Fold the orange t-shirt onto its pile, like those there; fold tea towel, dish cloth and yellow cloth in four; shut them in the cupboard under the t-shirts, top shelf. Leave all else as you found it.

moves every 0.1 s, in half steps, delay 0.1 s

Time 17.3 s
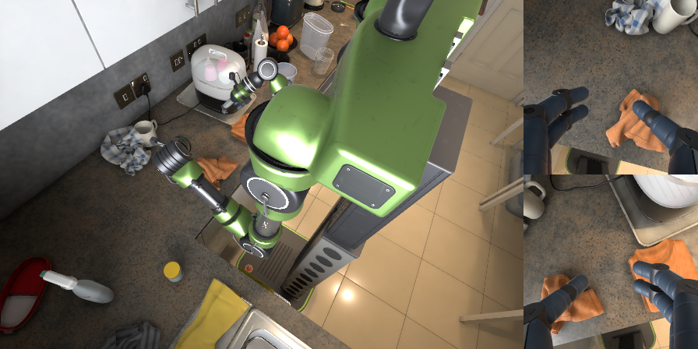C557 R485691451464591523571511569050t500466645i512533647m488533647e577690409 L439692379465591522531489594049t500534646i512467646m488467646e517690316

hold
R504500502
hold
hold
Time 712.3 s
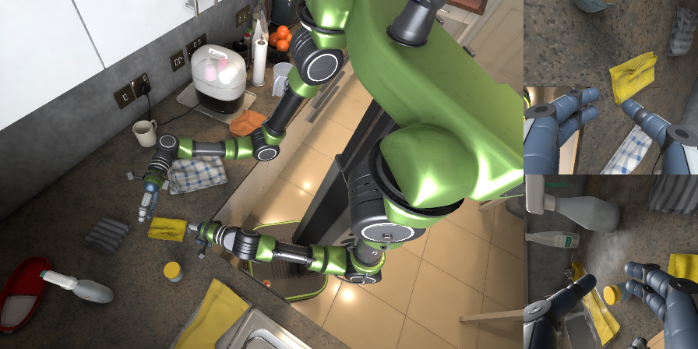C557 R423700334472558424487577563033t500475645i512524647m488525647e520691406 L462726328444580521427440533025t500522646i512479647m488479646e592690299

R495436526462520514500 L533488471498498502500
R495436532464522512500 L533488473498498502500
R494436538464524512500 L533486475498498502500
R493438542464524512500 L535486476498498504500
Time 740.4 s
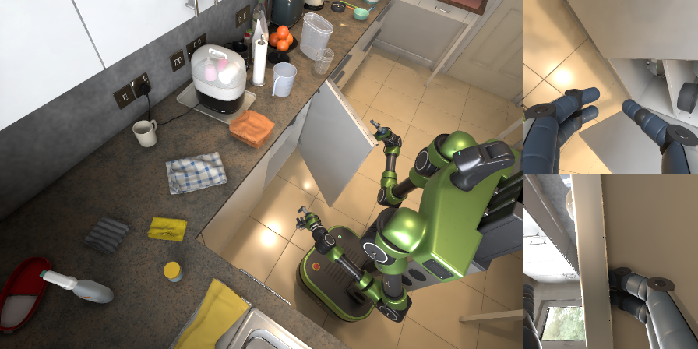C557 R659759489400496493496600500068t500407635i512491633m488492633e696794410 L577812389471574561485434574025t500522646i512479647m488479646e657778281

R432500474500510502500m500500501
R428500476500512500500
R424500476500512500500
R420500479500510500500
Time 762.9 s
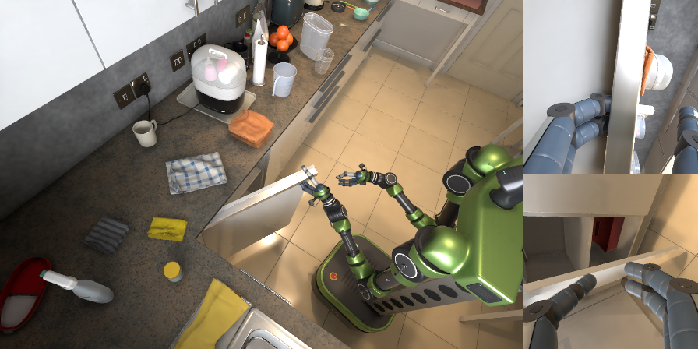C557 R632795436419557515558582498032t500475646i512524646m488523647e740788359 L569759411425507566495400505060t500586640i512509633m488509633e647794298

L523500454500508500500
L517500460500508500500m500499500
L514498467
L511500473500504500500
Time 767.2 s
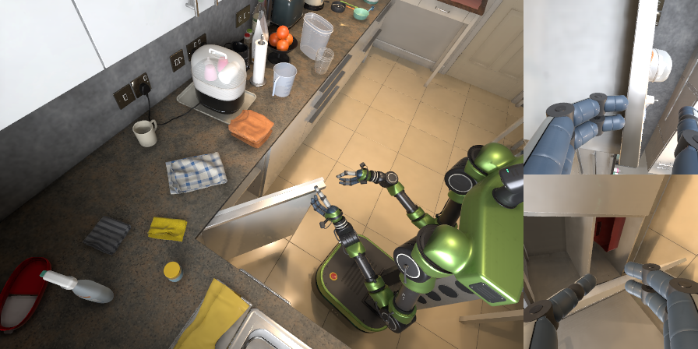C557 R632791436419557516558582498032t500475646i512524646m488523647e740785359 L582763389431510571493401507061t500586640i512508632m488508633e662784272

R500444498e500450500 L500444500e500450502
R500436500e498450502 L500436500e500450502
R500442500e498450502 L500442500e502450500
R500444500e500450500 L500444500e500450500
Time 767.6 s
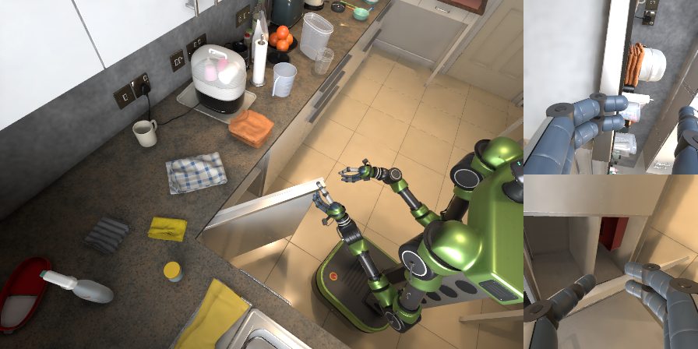C557 R632782436419557515558582498032t500475646i512524646m488523647e740777359 L582753389431510571493401507061t500586640i512508632m488508633e662775272

R500448500e500450500 L500450500e500448500
R502448500e500448500 L500448500e500448500
R502448500e500448500 L502448500e500448500
R502448500e500448500 L502446498e500448500
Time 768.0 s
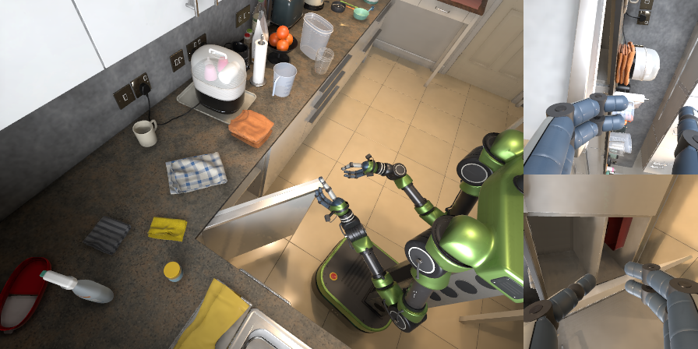C557 R632772436419557516558582498032t500475646i512524646m488523647e740768360 L582744389431510571493401507061t500586640i512508632m488508633e662766272

R500450500e500450500 L502450498e502448498
R500448500e500450500 L500448500e502450500
R500450500e500450500 L500450500e500450500
R500450498e500450500 L500450500e500450500
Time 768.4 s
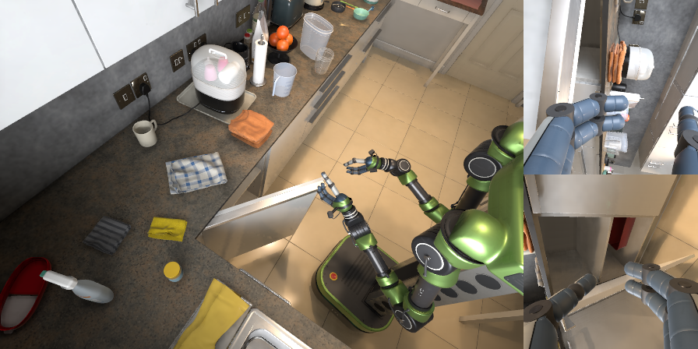C557 R632763436419557516558582498032t500475646i512524646m488523647e740758360 L582734389431510571493401507061t500586640i512508632m488508633e662757272

R500450498e500450500 L502450500e500450500
R500450498e500450500 L502450500e500450500
R502450500e500450500 L500450500e502450500
R502448500e500450500 L500448498e502450500
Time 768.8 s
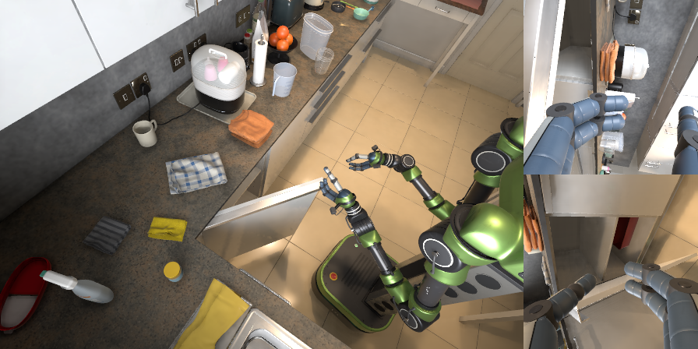C557 R632754436419557516558582498032t500475646i512524646m488523647e740750360 L582725389431510571493401507061t500586640i512508632m488508633e661748272

R502450500e500450500 L500450498e502450500
R500452500e500450500 L502450500e500450500
R500450500e500450500 L502450500e500450500
R500452500e500450500 L500452500e500450500
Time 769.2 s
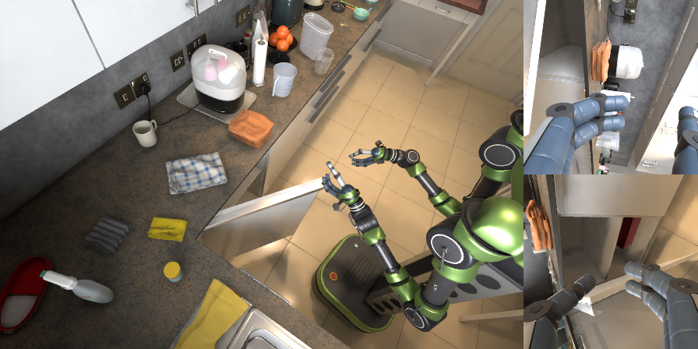C557 R632745436419557516558582498032t500475646i512524646m488523647e740741360 L582717389431510571493401507061t500586640i512508632m488508633e662739272

R500450500e500450500 L500450500e502450500
R500450498e500450500 L500450500e502450500
R500450498e500450500 L502450500e500450500
R502448498e500450500 L502448498e500450500
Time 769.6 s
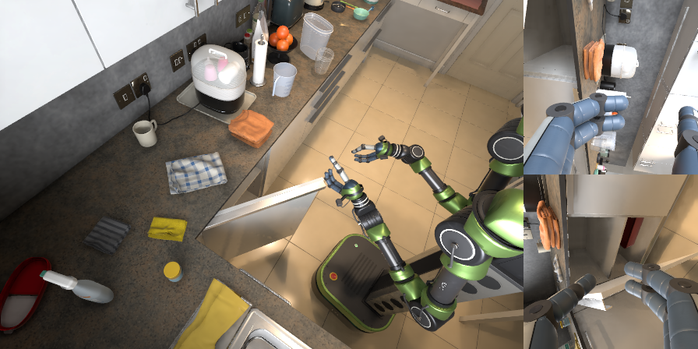C557 R632736436419557516558582498032t500475646i512524646m488523647e740732360 L582708389431510571493401507061t500586640i512508632m488508633e662730272

R502448500e500450500 L502448498e502450500
R502448500e500450500 L500450500e502450500
R500450500e500450500 L500450500e502450500
R500450500e500450500 L500450500e500450500
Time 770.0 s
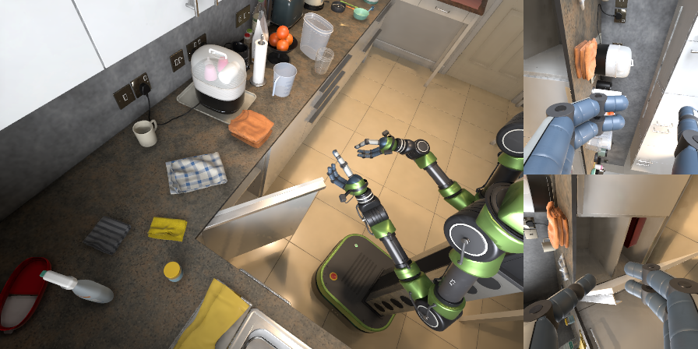C557 R632727436419557516558582498032t500475646i512524646m488523647e740723360 L582699389431510571493401507061t500586640i512508632m488508633e662721272

R500452500e500450500 L500450500e500450500
R500454500e500450500 L502454500e502448498
R500462500e502448498 L502462500e502448498
R500470498e502460498 L502470498e502458498
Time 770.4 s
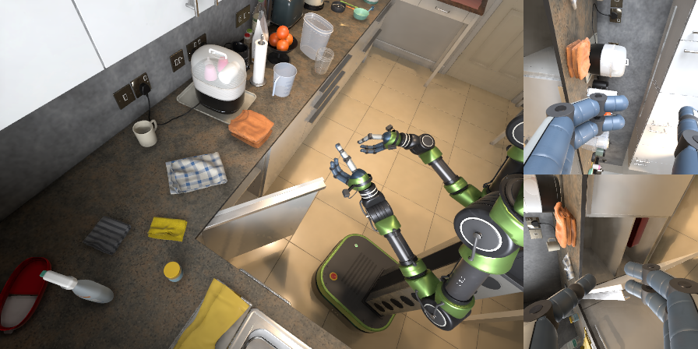C557 R632719436419557516558582498032t500475646i512524646m488523647e740714360 L582690389431510571493401507061t500586640i512508632m488508633e662712272

R502480498e500474498 L500480498e502474498
hold
hold
hold
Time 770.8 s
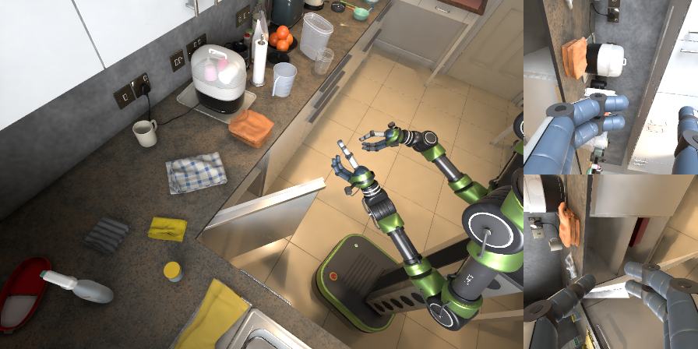C557 R632715436419557516558582498032t500475646i512524646m488523647e740708359 L582686389431510571493401507061t500586640i512508632m488508633e662707272

R500498500 L490494503504496500500t500492504i500476512m500477512
L475490507510490499500t500477505i500468514m500468514
L455488511517480496500
L438492513521472492500m500485504
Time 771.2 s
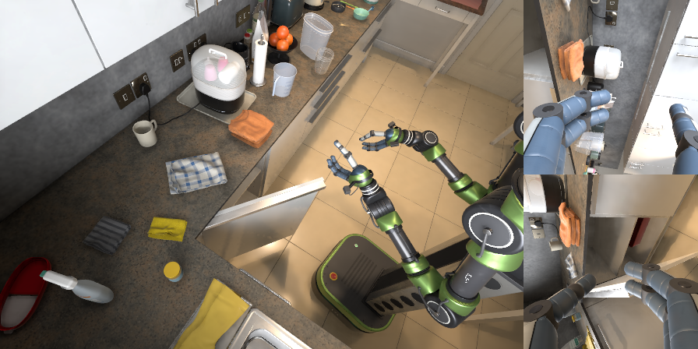C557 R632715436419557516558582498032t500475646i512524646m488523647e740708359 L579685389428508569492400503069t500572646i512486644m488486644e661708274

L430496512521466490500t500489499
L428504510520464486500t500489500
L431514508516462482500t500488500
L435522509513464477500t500488500
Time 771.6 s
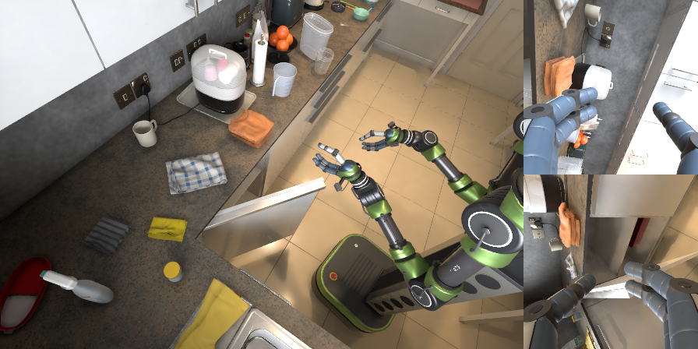C557 R632715436419557516558582498032t500475646i512524646m488523647e740708359 L566685391416505555487402488062t500556645i512477646m488477646e654712285

L441528510509464475500t500488500
L447534510507466471500t500488500
L452542513503468468500t500488500
L460548516502470466500t500488500
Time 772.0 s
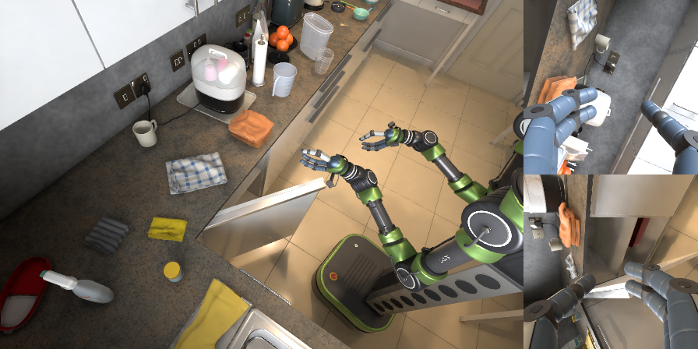C557 R632715436419557516558582498032t500475646i512524646m488523647e740708359 L555691393408516536475406478047t500541646i512477646m488477646e647714298

L468550519498474464500t500488500
L476552519496476463500
L483554522494480461500t500494499i500506499m500506499
L489554525492482461500t500497500i500500501m500499500
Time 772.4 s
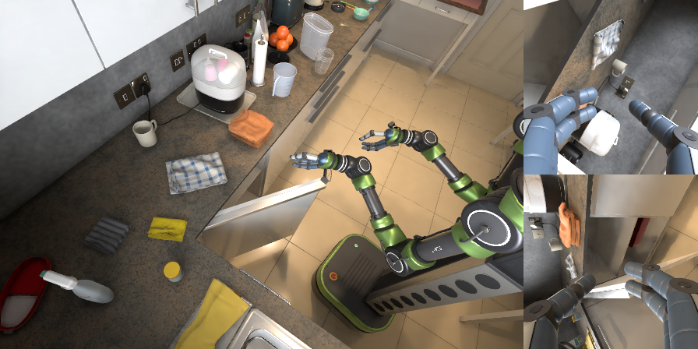C557 R632715436419557516558582498032t500475646i512524646m488523647e740708359 L549701396409536521459413474035t500529646i512477646m488477646e642715310

L497554528490484459500t500493498i500504499m500504499
L503554530488486458500t500498500i500497500m500497500
L509552531486488458500
L514550534486492458500t500501501
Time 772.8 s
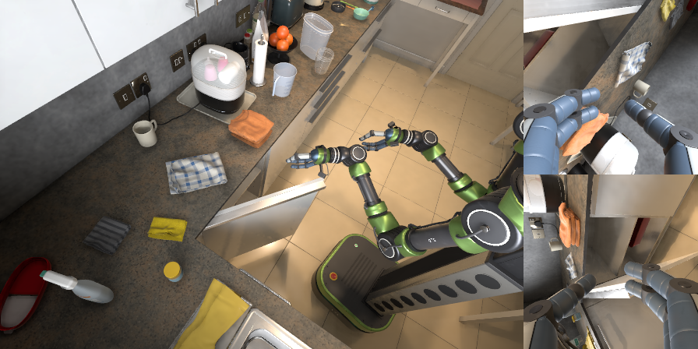C557 R632715436420557516558582498032t500475646i512524646m488523647e740708359 L548711401419559510441423474028t500524645i512479646m488478646e637713322

L520548534486494458500m500499501
L526546537486496458500
L530544538484500458500
L532544540484502458500
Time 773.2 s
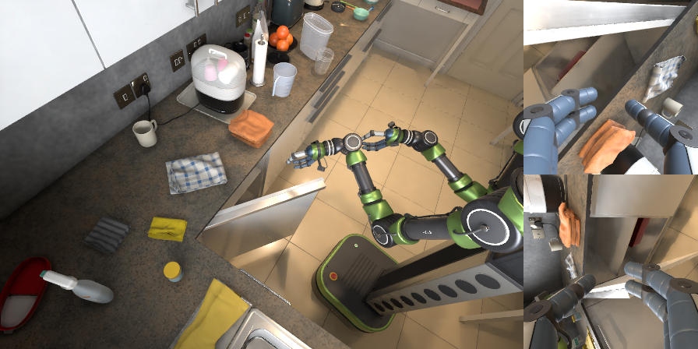C557 R632715436419557516558582498032t500475646i512524646m488523647e740708359 L552721407437577501425438477031t500525645i512476646m488476647e633710332

L534548542484504458500
L535556544484504458500
L533572544484504458500
L528588541486502460500
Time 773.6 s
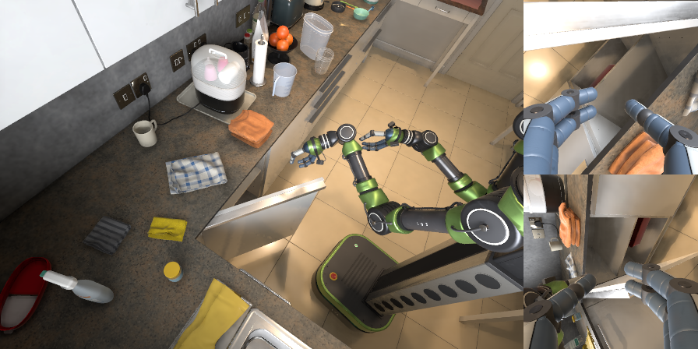C557 R632715436419557516558582498032t500475646i512524646m488523647e740708359 L559731415458591493411458484031t500525645i512476646m488476647e630706342

L517600530492494463500
L508604517498484468500
L494592499507474477500
L485572490515468488500
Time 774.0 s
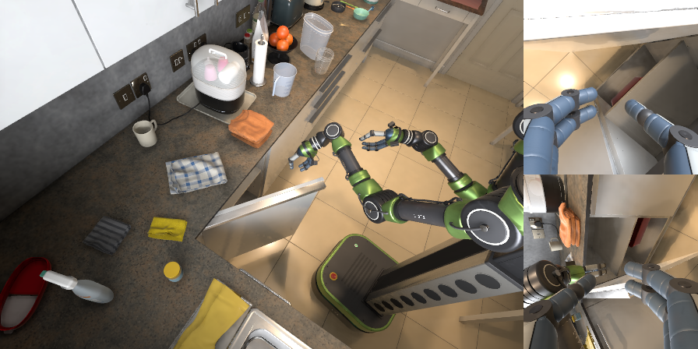C557 R632715436419557516558582498032t500475646i512524646m488523647e740708359 L562749420480597487404477481031t500525645i512476646m488476647e625701351

L481548486517470496500
L485528488514478502500
L491514493508486503500
hold
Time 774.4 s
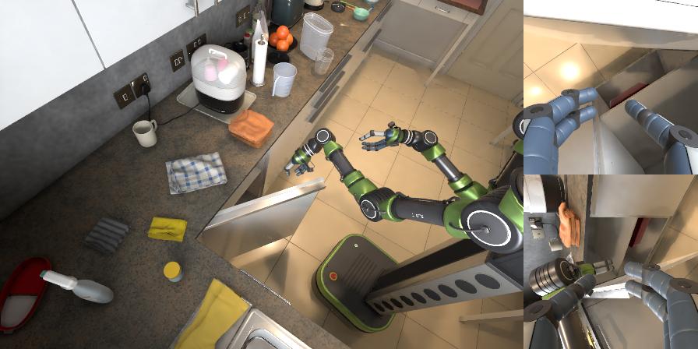C557 R632715436419557516558582498032t500475646i512524646m488523647e740708359 L559758419484598492409482464031t500525645i512476646m488476647e622700352

hold
hold
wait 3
L502498496
hold
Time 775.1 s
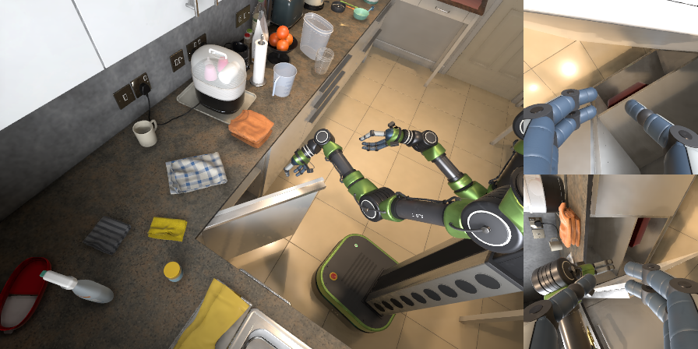C557 R632715436419557516558582498032t500475646i512524646m488523647e740708359 L559758419484598493409482462031t500525645i512476646m488476647e622700352

hold
hold
L503498494
L505498489502500498500
L508498483
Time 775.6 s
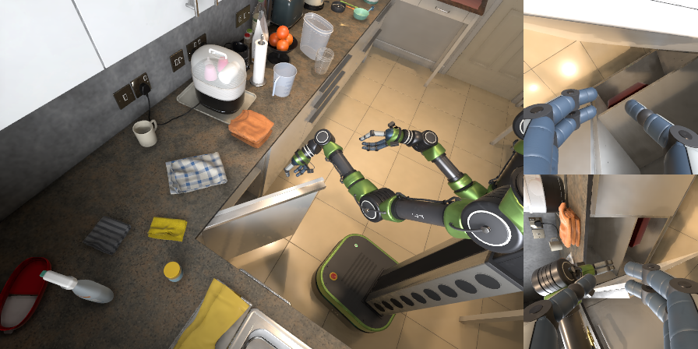C557 R632715436419557516558582498032t500475646i512524646m488523647e740708359 L559758418484598493409482462031t500525645i512476646m488476647e622700351

L510498479
L513498473500498502500
L516500468
L518500462498498502500
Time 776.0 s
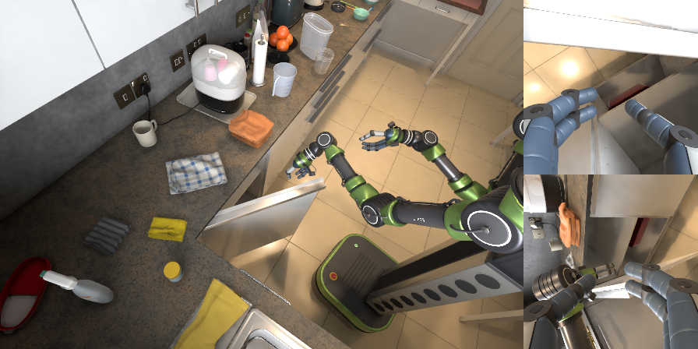C557 R632715436419557515558582498032t500475646i512524646m488523647e740708359 L561758414484598494410483461031t500525645i512476646m488476647e623702348

L521500454498496500500
L524498444
L525498438500494502500
L525500440500494502500
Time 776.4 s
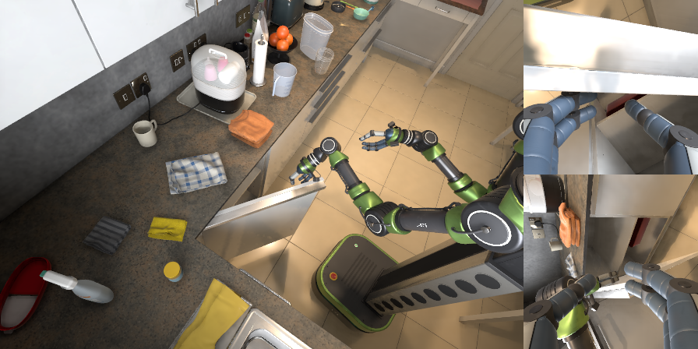C557 R632715436419557515558582498032t500475646i512524646m488523647e740708359 L565758406484598493410482460031t500525645i512476646m488476647e627706341

L522500444498494504500
L520498450498494504500
L520498450498492504500
L522500446498490502500
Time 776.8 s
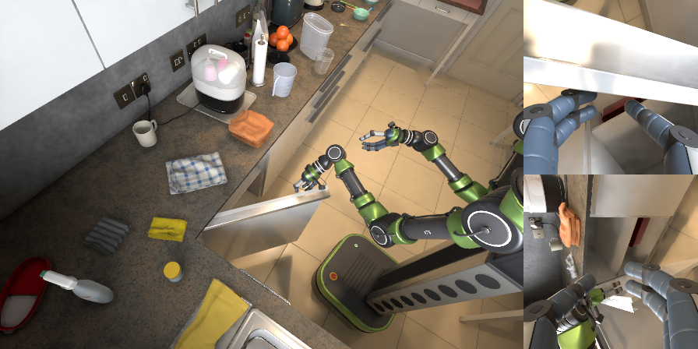C557 R632715436419557516558582498032t500475646i512524646m488523647e740708359 L568758397482598491412480456031t500525645i512476646m488476647e631710332

L520500442498490502500
L521500436498490504500
L520500430498490504500
L520500424498488504500
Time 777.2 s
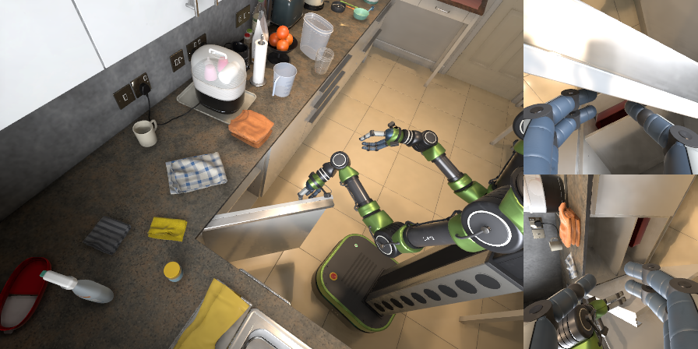C557 R632715436419557515558582498032t500475646i512524646m488523647e740708359 L572758386481597489416478451031t500525645i512476646m488476647e635712325

L521500420496488504500
L517498417495486506500
L515498415495486506500
L512500413495486506500
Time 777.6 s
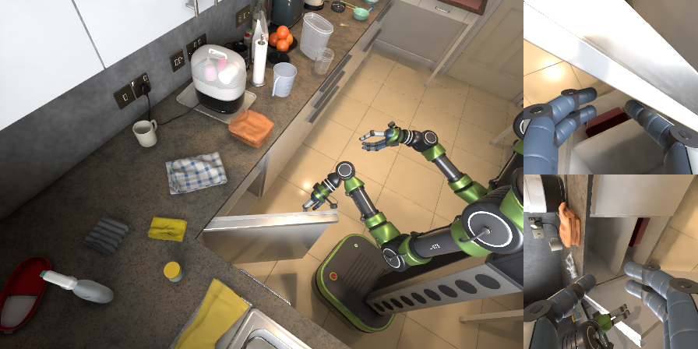C557 R632715436419557515558582498032t500475646i512524646m488523647e740708359 L575758372479597486420475445031t500525645i512476646m488476647e640714314

L510500411496486504500
L508500408496486504500
L504500410497486506500
L502500412495486506500
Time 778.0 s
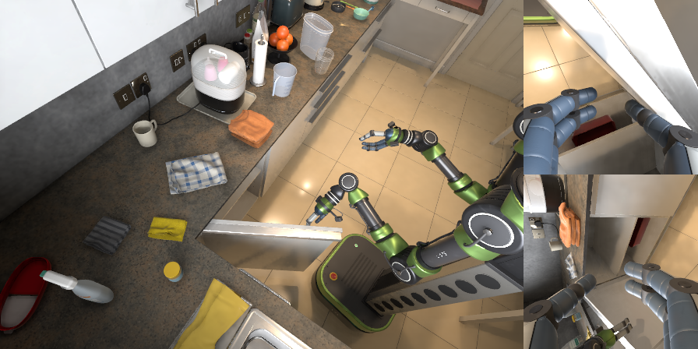C557 R632715436419557515558582498032t500475646i512524646m488523647e740708359 L577758356478596482426471439031t500525645i512476646m488476647e645715304

L498500411495486506500
L495500415496488504500
L493500417496488504500
L491500421496488504500
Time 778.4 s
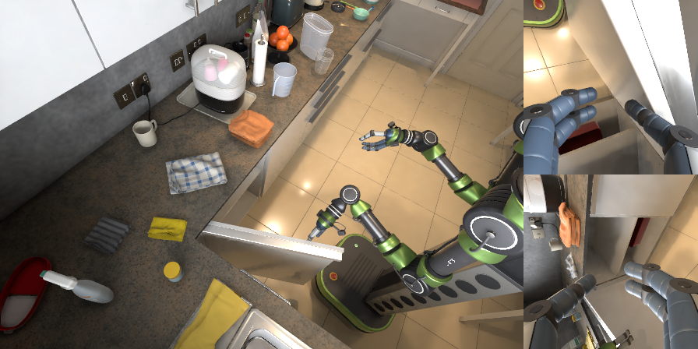C557 R632715436419557515558582498032t500475646i512524646m488523647e740708359 L576758341477595478432468434031t500524645i512476646m488476647e651714296

L490498424496488504500
L488498430495490506500
L487498434496490504500
L486500440496490504500
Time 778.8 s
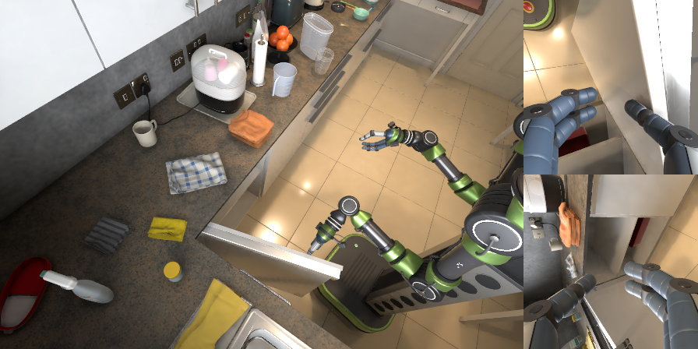C557 R632715436419557516558582498032t500475646i512524646m488523647e740708359 L574758327477594474437465431031t500524645i512476646m488476647e657713292

L486500444496490504500
L485500452498492504500
L487500456498494504500
L488500462498494502500
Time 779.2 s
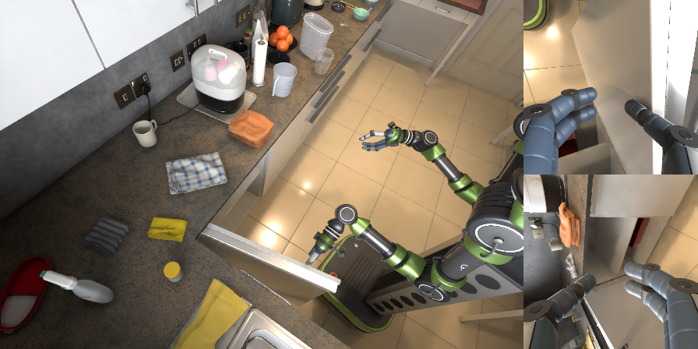C557 R632715436419557516558582498032t500475646i512524646m488523647e740708359 L571758318477593471442463428031t500524645i512476646m488476647e661712292

L490500465498494502500
L491498471498496502500
L493498475498496502500
L494498481
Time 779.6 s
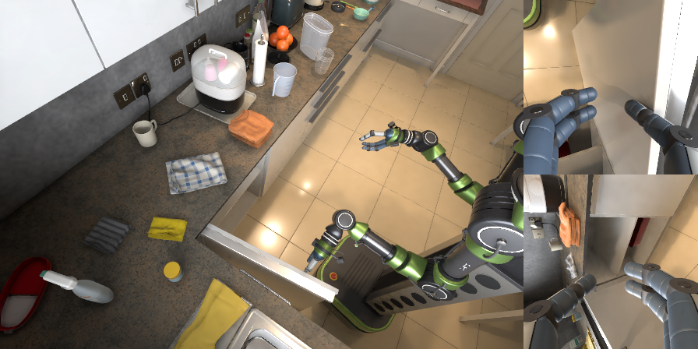C557 R632715436419557516558582498032t500475646i512524646m488523647e740708359 L569758312477592470444462426031t500524645i512476646m488476647e663712293

L494500483498496502500
L496500485
L495500487
L497500490
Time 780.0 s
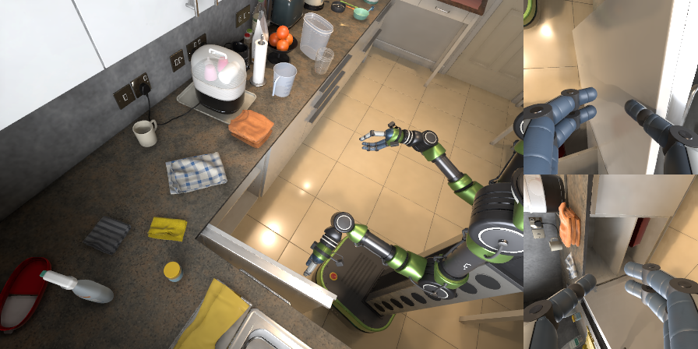C557 R632715436419557516558582498032t500475646i512524646m488523647e740708359 L568758309477592468446461426031t500524645i512476646m488476647e663712293

L499500492
hold
L500498498
hold
L500498500500498500500
